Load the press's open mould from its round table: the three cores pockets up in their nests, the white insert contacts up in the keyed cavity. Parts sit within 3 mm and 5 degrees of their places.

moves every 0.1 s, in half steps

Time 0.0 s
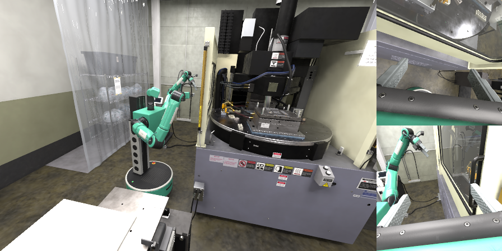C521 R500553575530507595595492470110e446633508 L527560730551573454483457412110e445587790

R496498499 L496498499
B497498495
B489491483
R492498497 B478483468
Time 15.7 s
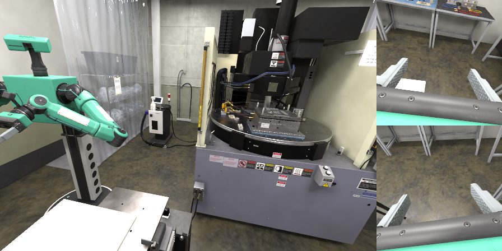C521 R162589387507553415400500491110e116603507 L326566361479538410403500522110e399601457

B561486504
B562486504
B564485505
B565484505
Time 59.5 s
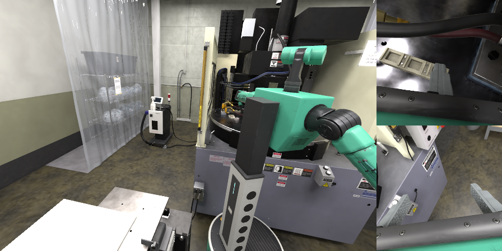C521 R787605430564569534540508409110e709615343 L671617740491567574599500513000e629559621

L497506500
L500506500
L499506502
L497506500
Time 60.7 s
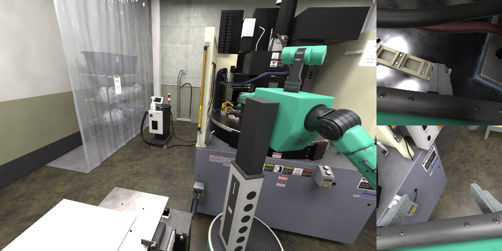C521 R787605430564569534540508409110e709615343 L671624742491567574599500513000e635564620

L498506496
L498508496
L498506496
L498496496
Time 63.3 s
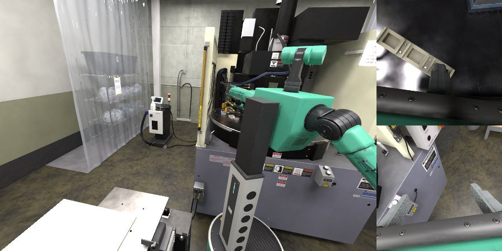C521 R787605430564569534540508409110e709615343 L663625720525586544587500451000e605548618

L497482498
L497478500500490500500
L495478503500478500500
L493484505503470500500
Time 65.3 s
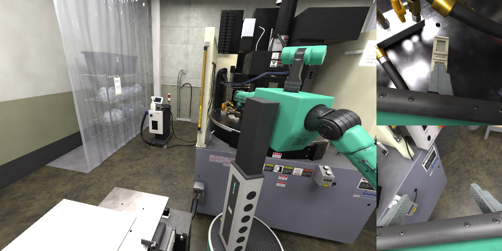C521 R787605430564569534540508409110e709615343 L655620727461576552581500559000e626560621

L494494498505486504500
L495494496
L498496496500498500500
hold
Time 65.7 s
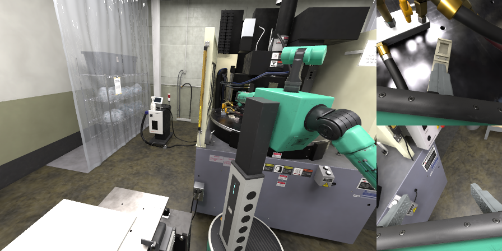C521 R787605430564569534540508409110e709615343 L654619727457574551576500565000e630562621

hold
L497498500500502500540
L496498502500502500540
L496500505500504500540
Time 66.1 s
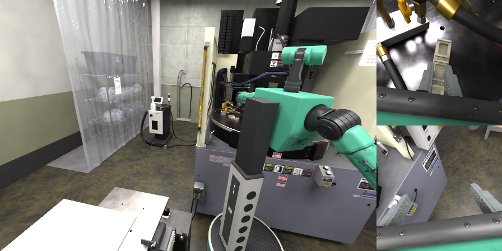C521 R787605430564569534540508409110e709615343 L654620728457575551577501564030e630562621

L496500505502504501522
L498504503502504501500
L498508503500504500500
L496512502
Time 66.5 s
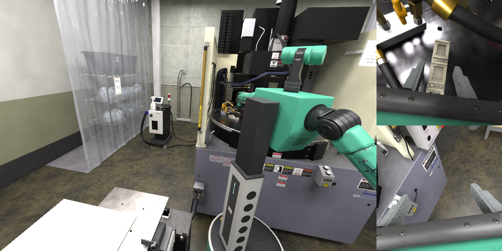C521 R787605430564569534540508409110e709615343 L653621730458574553579501561052e632563621

L497516500500502500500
L497518498
L498516496
L498510496
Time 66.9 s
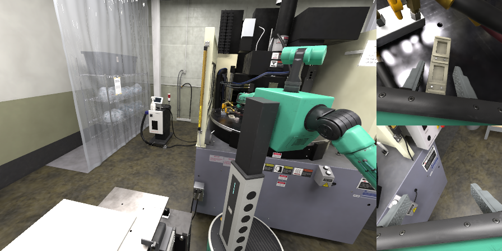C521 R787605430564569534540508409110e709615343 L653626730459574553579501561052e633565620

L498504496
L498500496
hold
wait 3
L497496498
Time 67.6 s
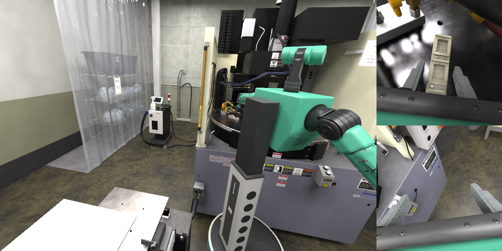C521 R787605430564569534540508409110e709615343 L653627730459574553579501561052e634565620

hold
hold
hold
L498496496500500500460
L498496496500500500460
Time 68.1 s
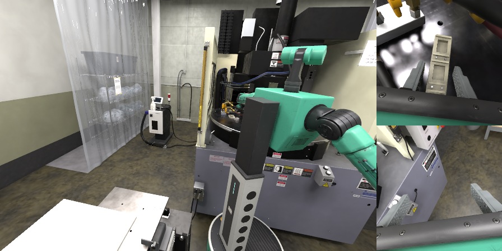C521 R787605430564569534540508409110e709615343 L653627730459574553579501561051e634565620

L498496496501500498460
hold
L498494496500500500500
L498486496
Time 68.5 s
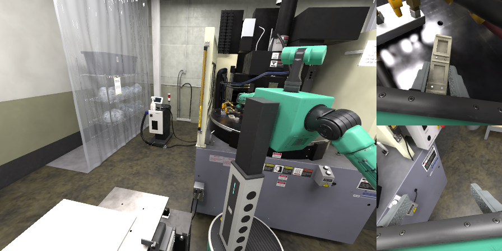C521 R787605430564569534540508409110e709615343 L653627730459574553579501561034e633565620

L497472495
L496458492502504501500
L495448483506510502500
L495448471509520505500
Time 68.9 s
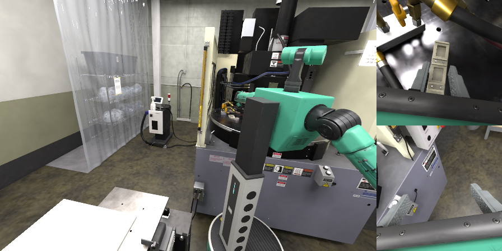C521 R787605430564569534540508409110e709615343 L653619729460573556582500558034e625560621

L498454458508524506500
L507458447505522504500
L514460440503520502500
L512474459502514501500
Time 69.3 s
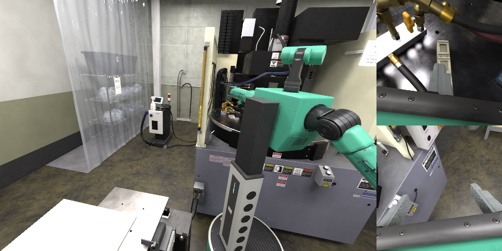C521 R787605430564569534540508409110e709615343 L654609718468568566590501543000e607549619

hold
hold
L498498499500500500540
L496498502500498500540
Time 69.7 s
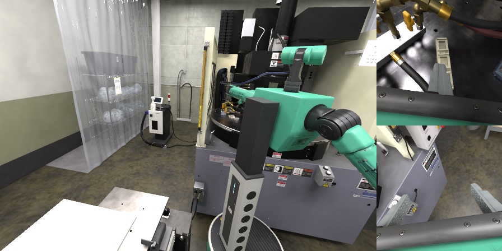C521 R787605430564569534540508409110e710615343 L655609717469568567591501541004e605548619

L495502506498496499540
L498510516498494499528
L497516526497492498500
L496520530497492498500
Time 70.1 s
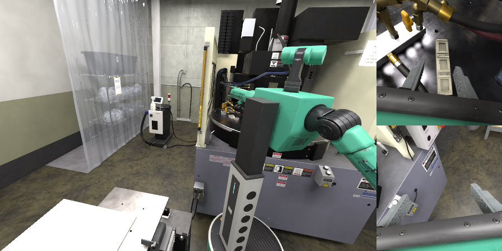C521 R787605430564569534540508409110e709615343 L655611721467570564589501545054e610551620

L495522529497492498500
L496524525497490498500
L495526522498490499500
L496532518498490499500
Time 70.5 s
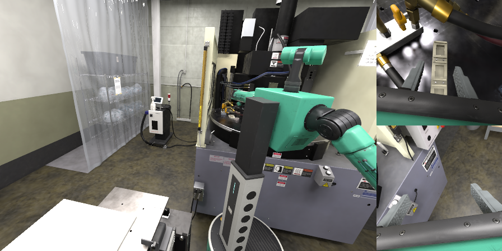C521 R787605430564569534540508409110e709615343 L654618727464572559586501551054e620558621

L497534513498490496500
L497532508498492496500
L496526502498492499500
L497518498
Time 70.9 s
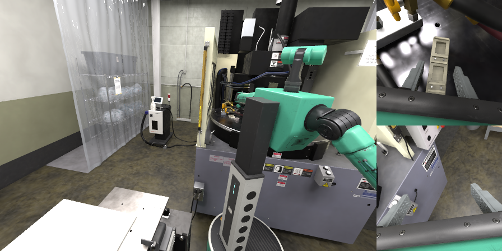C521 R787605430564569534540508409110e709615343 L653626730461574555582500557054e629564620

L498508496498498499500
L498502496
hold
hold
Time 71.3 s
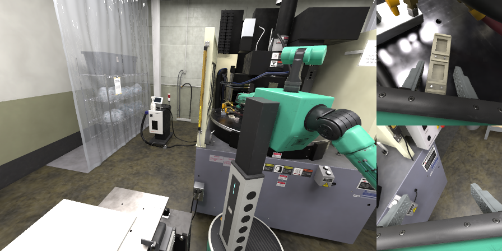C521 R787605430564569534540508409110e709615343 L654627730461574554581500558054e631565620

hold
L497496498502500501460
L497496498502500501460
L498496496501500498460
L498496496501500498490
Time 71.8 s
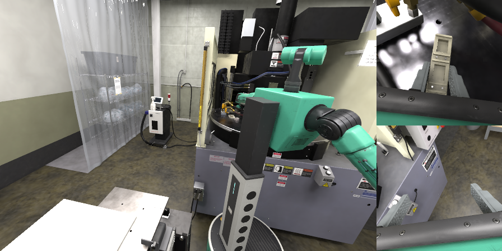C521 R787605430564569534540508409110e709615343 L653627730461574555581500558034e630565620

L498496496500500500490
L498496496500500500490
L500492497
L500486497
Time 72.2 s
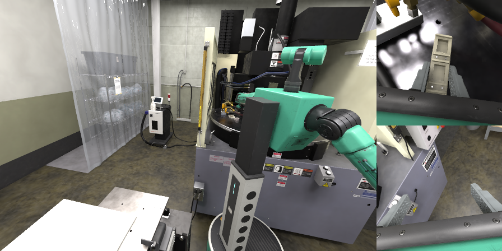C521 R787605430564569534540508409110e709615343 L654627730461574555581500558034e630565620

L498474496
L496458492502502501500
L498448486503512502500
L499446476508522503500
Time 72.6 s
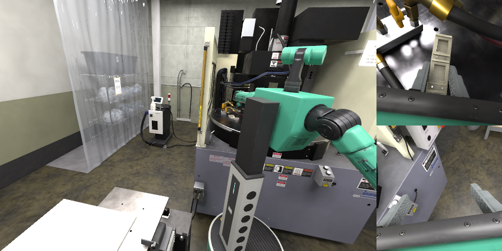C521 R787605430564569534540508409110e709615343 L654618728463572559585500553034e624560621

L503450461508526503500
L511456447503526502500
L519460438502522501500
L522460433500522500500
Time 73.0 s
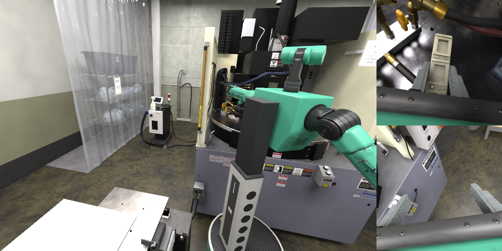C521 R787605430564569534540508409110e709615343 L657609717474569567593500536034e606549619

L526458429500522500500
L527456424498520499500
L529456421498520499500
L535454418498520499500e461482485
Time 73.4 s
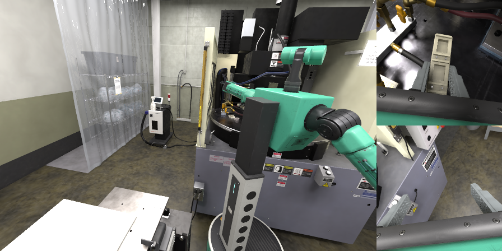C521 R787605430564569534540508409110e709615343 L663600700485570570598500521034e595539615

L538456417496520499500e472486488
L539456419496520499500e476486489
L542458418496518499500
L545456418496516499500
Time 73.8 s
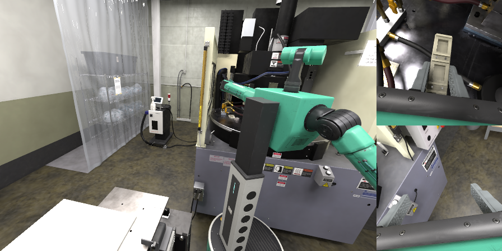C521 R787605430564569534540508409110e710615343 L672591683495572569600500507034e589536612

L546456419494516501500
L548458418494516501500
L549462419496516499500
L551462420496514499500
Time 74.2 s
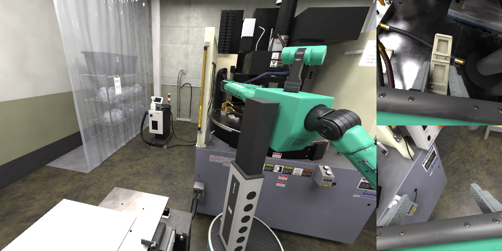C521 R787605430564569534540508409110e710615343 L683583665504574567600500494034e589536612

L552464419496514499500
L555468418496514499500
L555470418497512500500
L553472417497512500500
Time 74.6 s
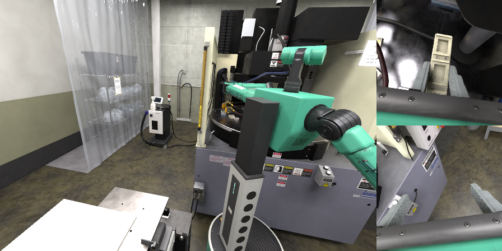C521 R787605430564569534540508409110e710615343 L695576648510576565599500485034e595540615

L553478417497510500500
L552482416497508500500
L552486416500508500500
L551490413500506500500
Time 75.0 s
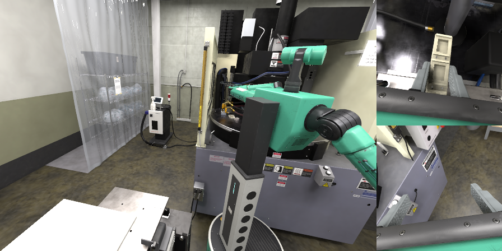C521 R787605430564569534540508409110e710615343 L707573629514577563598500478034e609548619

L548494413500504500500e591540514
L547498415501504498500
L543500420501502498500
L535504431e580516499
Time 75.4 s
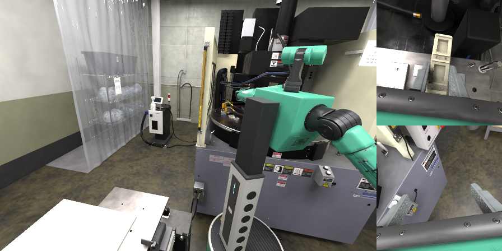C521 R787605430564569534540508409110e710615343 L717574612515576563597500477034e628557621

L530506440503498500500e564480500
L528508443e561458497
L530512440501496498500e565456495
Re500496500 L525514449501496498500e557466492
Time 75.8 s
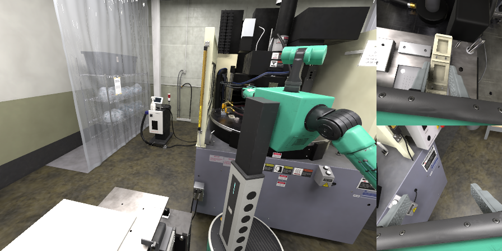C521 R787605430564569534540508409110e709615343 L724576599514575565598500479034e642550621

L515512466e540480491
L505508484500498500500e521494496
L499502494
hold
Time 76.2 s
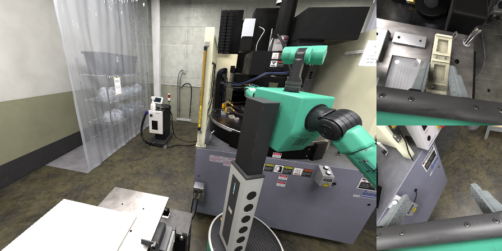C521 R787605430564569534540508409110e709614343 L726578596513575565598500480034e647547620

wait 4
L498498499
hold
hold
hold
L497502498
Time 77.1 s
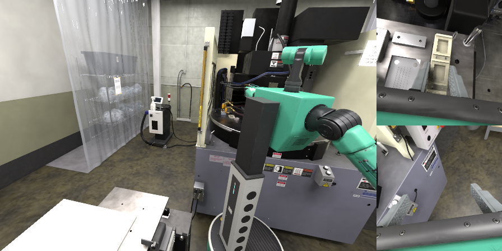C521 R787605430564569534540508409110e709614343 L726579596513575565598500480034e647547620

L495506496503500500500
L495512496
L495516496503502500500
L497514498
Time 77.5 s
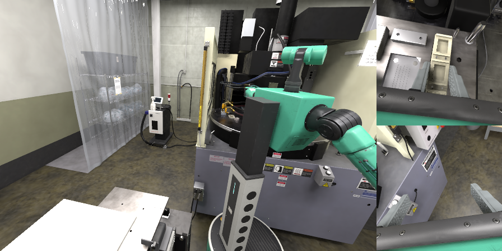C521 R787605430564569534540508409110e709615343 L726582596514574566598500480034e647548620

L497508498
L497506498
L497504498
L498504499
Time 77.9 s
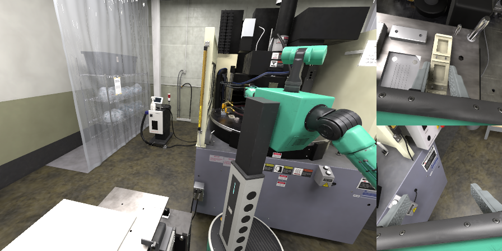C521 R787605430564569534540508409110e709615343 L725584596514574566598500479034e647549620

L498504499
L497502498
L497500498
hold
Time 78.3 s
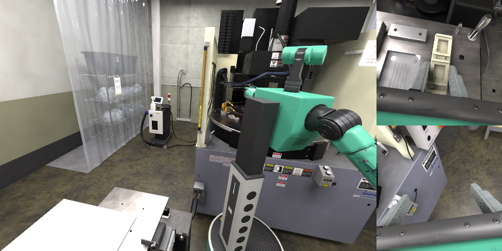C521 R787605430564569534540508409110e709614343 L725585596514574566598500479034e647550620

hold
R488504498 L498500499500500500516
R474508500
R460514502
R455518502 L498496499
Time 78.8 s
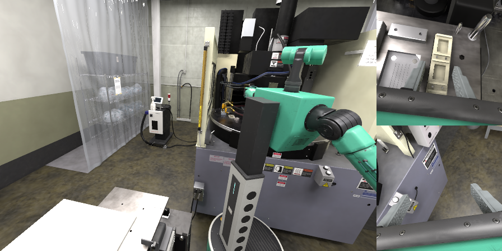C521 R782607430564569534540509409110e706616342 L725585596514573566598500479049e647550620

R463514501 L498486499
R477508500 L498468499
R488504498 L498440499e504470498
L500418497500504500500e502448497
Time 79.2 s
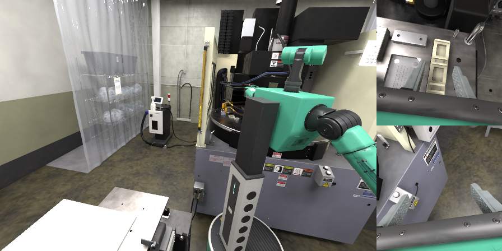C521 R777610431564569534540508409110e703617340 L725578596514574566598500479050e647546620

L501404498500510500500e494446498
L500406500500516500500e484456500
L502430504500524500500
L503456505500532500500
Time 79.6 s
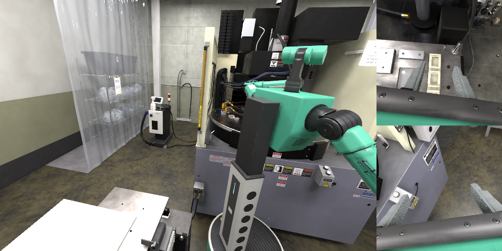C521 R777610430564569534540509409110e703617340 L726559596522574564594500467050e644537620

R497500500 L505482507500534500500
L505494507500534500500
L505504507498534499500
L506508505500534497500
